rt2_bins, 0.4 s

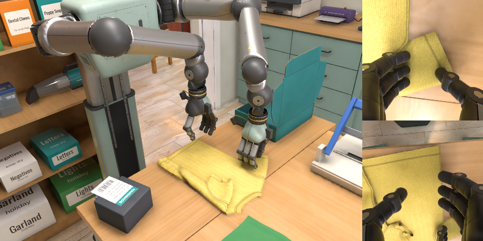R 430 62 77, 0 0 -100, 0 100 0, 45, tips 0 -32 145, 23 31 147, 0 30 147, -23 31 147. L 615 139 24, -1 -2 -100, -7 100 -2, 36, tips 0 28 145, 23 -26 147, 0 -26 147, -23 -26 147. Base. Camera 1128 -559 706, -67 52 -52, 65 76 -7

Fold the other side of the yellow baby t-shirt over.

0 128 128 128 128 128 128 164 128 128 128 128 128 128 128 128 128 128 128 128 128 128 123 128 128 128 182 128 128 128 128 128 128 128 128 128 128 128 128 128 128 128
